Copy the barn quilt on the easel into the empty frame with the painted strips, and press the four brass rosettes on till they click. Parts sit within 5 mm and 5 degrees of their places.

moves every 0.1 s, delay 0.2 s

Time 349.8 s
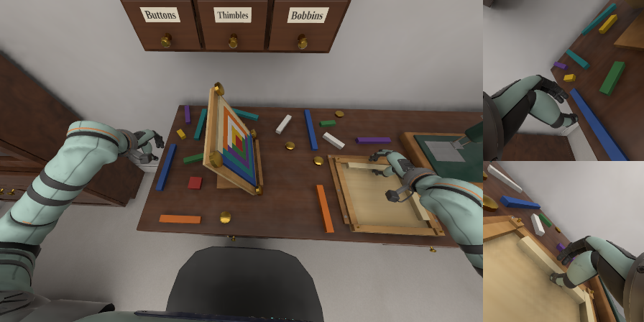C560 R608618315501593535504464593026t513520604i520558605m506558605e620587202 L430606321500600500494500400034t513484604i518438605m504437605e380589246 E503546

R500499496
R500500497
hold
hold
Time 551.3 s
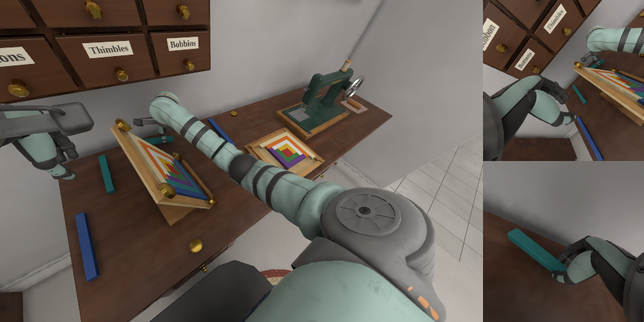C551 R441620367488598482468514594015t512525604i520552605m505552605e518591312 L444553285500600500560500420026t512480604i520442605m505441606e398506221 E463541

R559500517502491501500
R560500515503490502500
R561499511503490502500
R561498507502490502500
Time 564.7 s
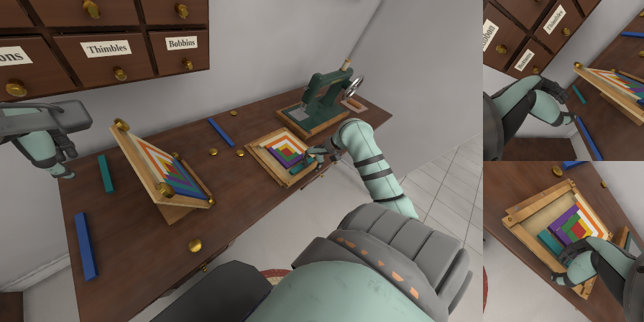C551 R585617343522594472444535575025t512521604i520558605m505559606e616590271 L443553285500600499559499420026t512480604i520442605m505441606e397506221 E463541

R500494498
Rm500499500
R500500499
hold
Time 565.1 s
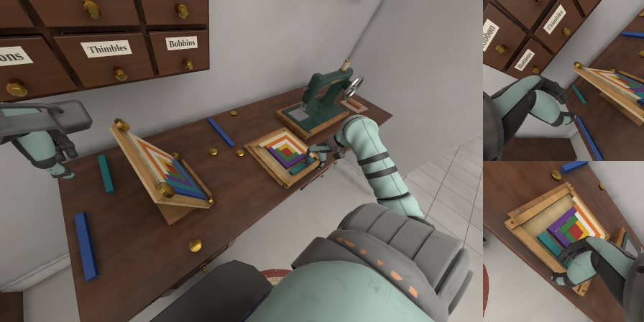C551 R585614342522594472444535575025t512521604i520558605m505559605e617588272 L443553285500600500559500420026t512480604i520442605m505441606e397506221 E463541

R500499499
R498497502502500501500
R495496507504501503500
R488498513509506506500
R482501516514510508500
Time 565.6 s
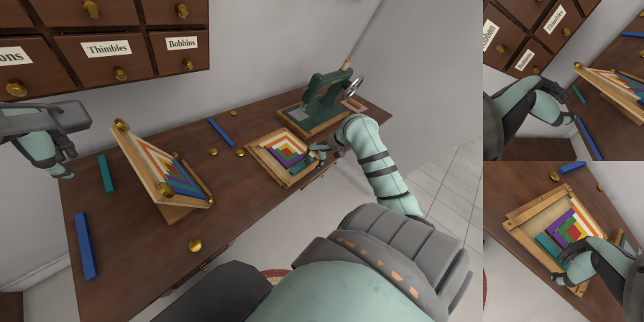C551 R584613345520595474444532576025t512521604i520558605m505558605e616588273 L443553285500600500559500420026t512480604i520442605m505441606e397506221 E463541

R478506509518511509500e467540497
R478509500520510509500e460547484
R486506494520503510500
R497503491519497511500
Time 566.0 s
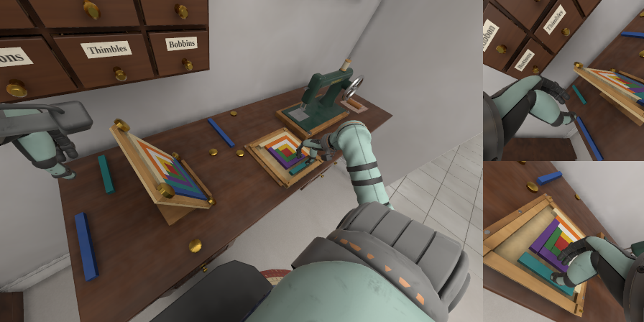C551 R576615350506600494453508588025t512521604i520558605m505558605e609599270 L443553285500600500560500420026t512480604i520442605m505441606e397507221 E463541

R509500491516493511500
R517498493514491510500
R518498496511491508500e492506497
R516499497509493507500e494504504
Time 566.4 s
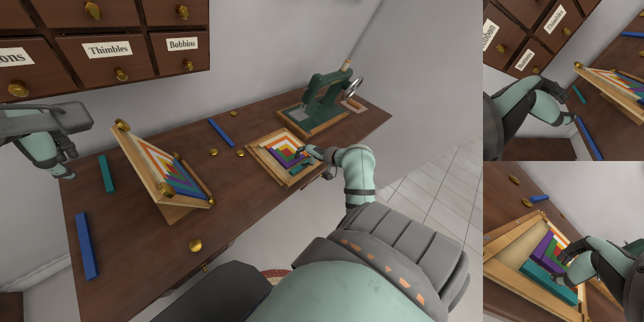C551 R576615348489597520449477583025t512521604i520558605m505558605e597612256 L444553285500600500560500420026t512480604i520442605m505441606e397507222 E463541

R511501499506495505500e495504507
R505502499503498503500
R502502499501499501500
hold
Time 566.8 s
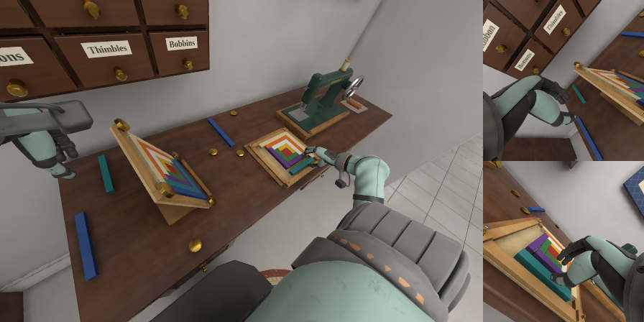C551 R581615348477593530445462574025t512521604i520558605m505558605e595613252 L443553285500600500559500420026t512480604i520442605m505441606e397507222 E463541

R500500498
hold
R500501498
R500505499
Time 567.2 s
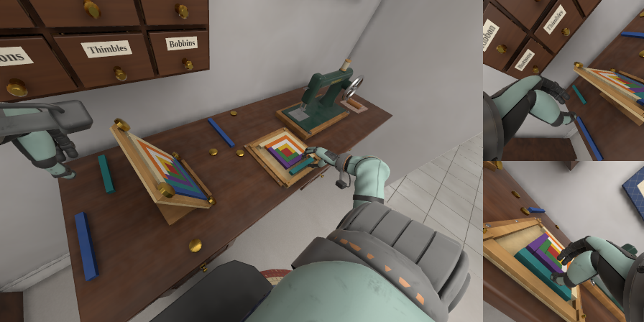C551 R581615348477593530444462574025t512521604i520558605m505558605e595613252 L443553285500600500560500420026t512480604i520442605m505441606e397506222 E463541

R500509499
R500510498
R500510499
R498507501
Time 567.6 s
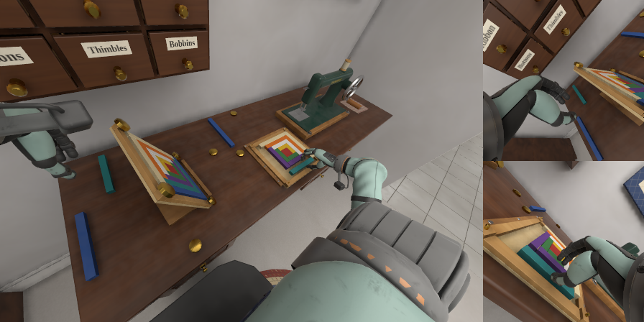C551 R581617348477593530444462574025t512521604i520558605m505558605e594614252 L444553285500600500559500420026t512480604i520442605m505441606e397506222 E463541

R496504503
R496502504
R496502504
R496502504
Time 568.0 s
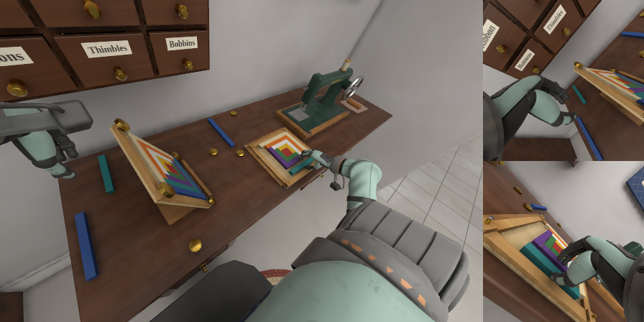C551 R580620349477593530444462574025t512521604i520558605m505558605e592615252 L444553285500600500559500420026t512480604i520442605m505441606e397506222 E463541

R496501504
R499500501
R502498497
hold
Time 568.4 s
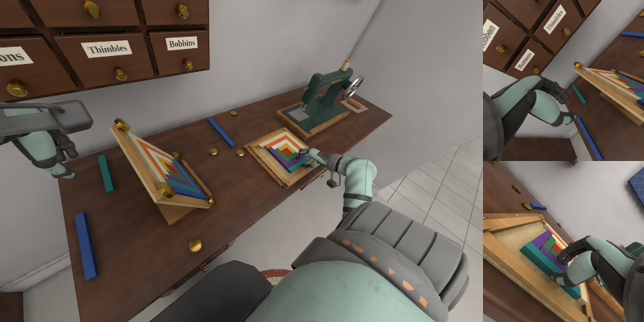C551 R578621352477593530444462574025t512521604i520558605m505558605e591615254 L444553285500600500559500420026t512480604i520442605m505441606e397506222 E463541

hold
hold
R500497498499500499500e497501511 L497505501500502500500t500503500i500497500m500498500
R499492498498500498500 L493512505500505500500m500497500
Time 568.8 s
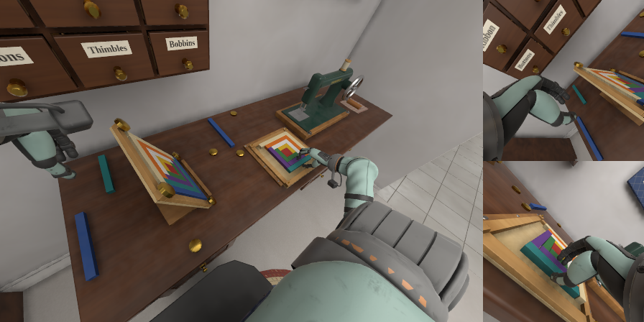C551 R579620351477593530444462574025t512521604i520558605m505558605e592615254 L444553285500600500559500420026t512480604i520442605m505441606e397506222 E463541

R498488499494501495500 L487521508500510500500t500503500
R497487499491501493500 L482528510501515500500
R498487500488500491500 L480531510502519500500
R500489500486500490500 L480531509502520501500
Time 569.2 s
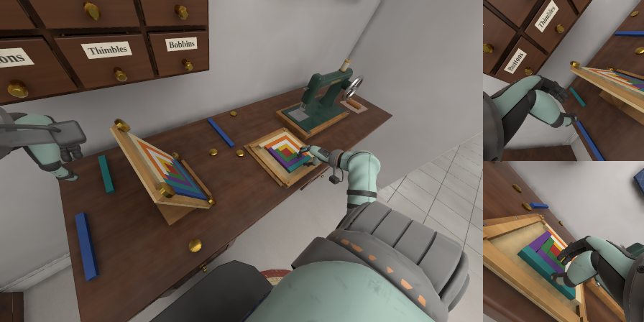C551 R578617351483596524443471577025t512521604i520558605m505558605e595613256 L439560288500600499550499413031t512482604i520439605m505438606e393514222 E463541

R501490500488500491500e521477531 L481529507503520501500
R501490500490500493500 L482528506503520501500
R500491500494500496500 L482527506503519501500
R500493499497500498500 L482526505503519500500
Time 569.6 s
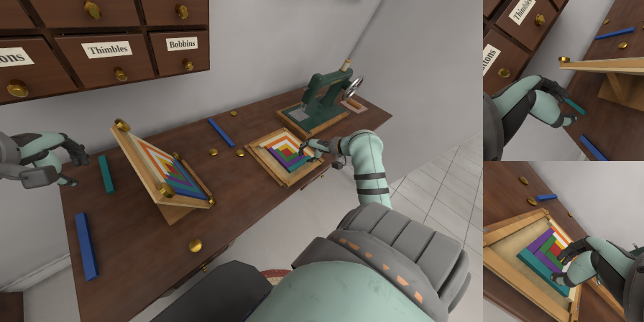C551 R579612351497600505441494580025t512521604i520558605m505558605e607603264 L430573293499600502521502402032t512483604i520439606m505438606e384535216 E463541

R500497499498500499500 L483525505502518500500
L483525506502518500500
L483524507502518500500
R500500498 L484523508501517500500
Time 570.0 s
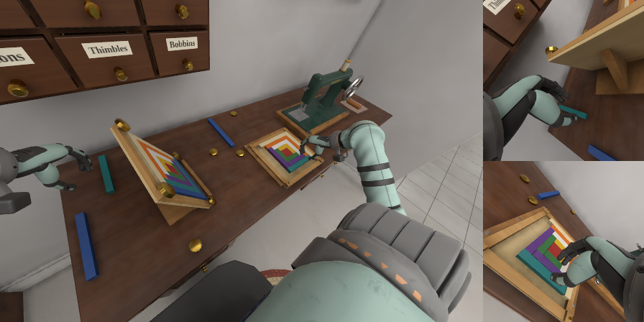C551 R579609352500600500441500581025t512521604i520558605m505558605e611597268 L422585297500600506493506400032t512483604i520439606m505438606e381549208 E463541

L485523508500517500500
L485523510500517501500
L486523513500518501500
L486523515500518501500
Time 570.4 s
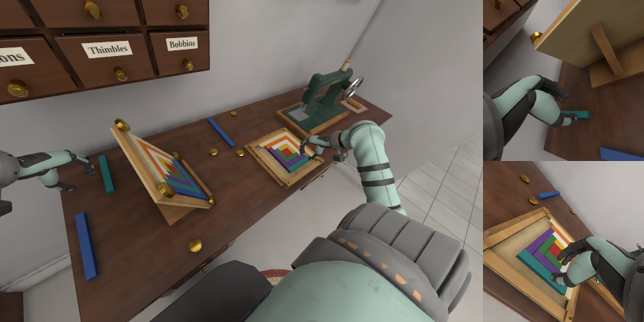C551 R579609351500600500441500580025t512521604i520558605m505558605e611597268 L415595301503600506467506406032t512483604i520439606m505438606e381557205 E463541

L487524519499519502500
L488524523498520502500
L491523524498520502500
L494521523499519503500
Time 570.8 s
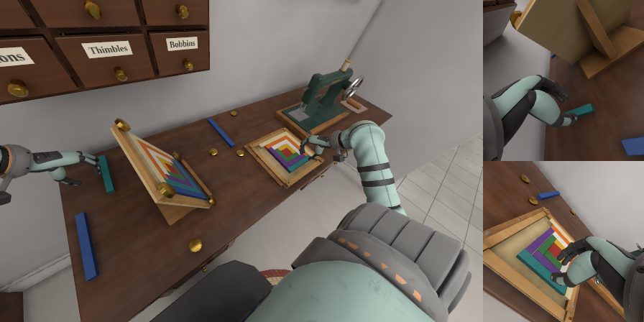C551 R579609351500600500441500580025t512521604i520558605m505558605e611597268 L408606310503600503441504419032t512483604i520439606m505438606e385565214 E463541

L497518517499517503500
L500514510499513502500
L501510503500509502500
L501507499501505501500
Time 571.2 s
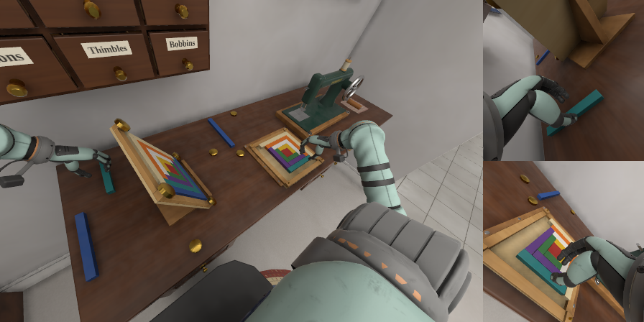C551 R579609351500600500441500580025t512521604i520558605m505558605e611597267 L405615319502600500421501438032t512483604i520439606m505438606e395568231 E463541

R500500498 L501503497501502501500
hold
hold
hold
